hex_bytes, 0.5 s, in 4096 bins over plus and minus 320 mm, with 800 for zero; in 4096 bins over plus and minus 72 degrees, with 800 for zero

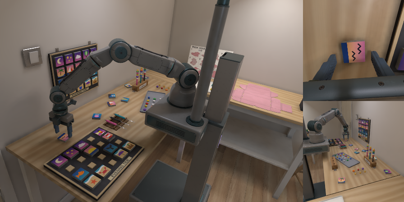R -393 696 845, 0 100 0, 94 1 -34, 69. Base. Camera 1536, 5 48 87, 100 -9 0

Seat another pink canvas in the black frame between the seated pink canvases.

81380089C8008008005E4800800800
